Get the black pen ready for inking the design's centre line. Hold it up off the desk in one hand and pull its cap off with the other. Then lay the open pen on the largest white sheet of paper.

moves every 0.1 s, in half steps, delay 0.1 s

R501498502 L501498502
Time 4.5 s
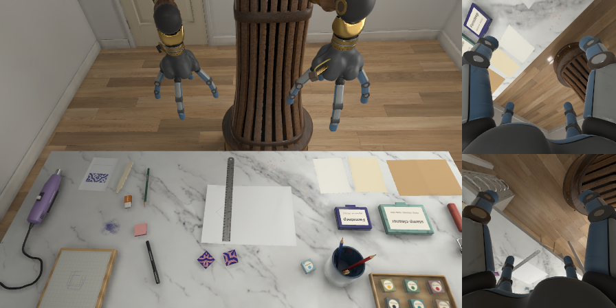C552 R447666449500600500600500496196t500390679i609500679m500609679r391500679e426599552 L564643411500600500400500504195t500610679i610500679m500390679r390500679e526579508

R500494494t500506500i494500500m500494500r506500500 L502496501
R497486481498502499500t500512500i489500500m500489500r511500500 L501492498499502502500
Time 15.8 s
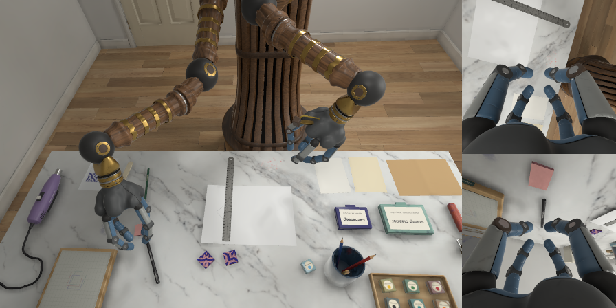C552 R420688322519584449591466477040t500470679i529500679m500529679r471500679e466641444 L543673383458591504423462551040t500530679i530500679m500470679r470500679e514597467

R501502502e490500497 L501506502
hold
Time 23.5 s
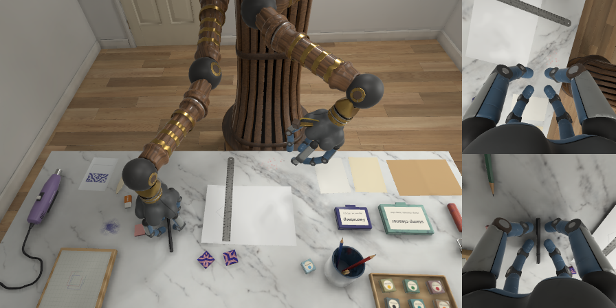C552 R435707343500600500586500448039t500470679i529500679m500529679r472500678e469637442 L543675383458591504423462551040t500530679i530500679m500470679r470500679e514599467

Rr499500500
Rr497500501
hold
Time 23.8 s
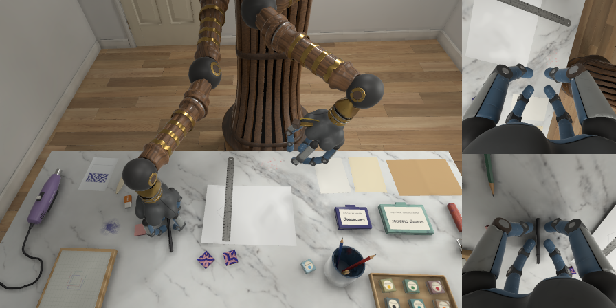C552 R435707343500600500586500448039t500470679i529500679m500529679r472500678e469637442 L543675383458591504423462551040t500530679i530500679m500470679r470500679e514599467

R503502505i501500500m501501500
R503498505t500502500i498500500m501498500r501500500
R503496505t500504500i495500500m500495500r504500500
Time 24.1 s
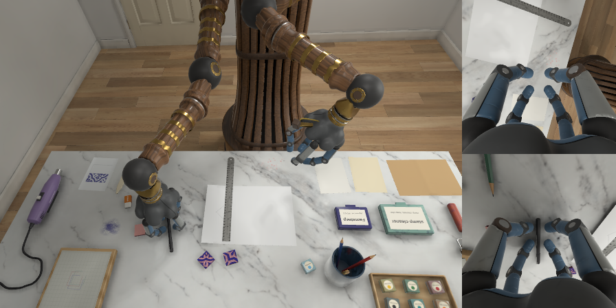C552 R435707343501600500586500448039t500471679i529500679m500529679r471500678e469637442 L543675383458591504423462551040t500530679i530500679m500470679r470500679e514599467

Rt500504500
Rt500504500i495500500m500495500r504500500
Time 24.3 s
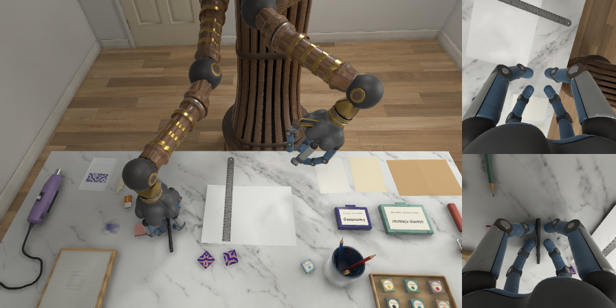C552 R435707343501600500586500448034t500473679i527500679m500527679r473500678e469637442 L543675383458591504423462551040t500530679i530500679m500470679r470500679e514599467

Rt500504500i495500500m500495500r504500500
Rt500504500i495500500m500495500r504500500
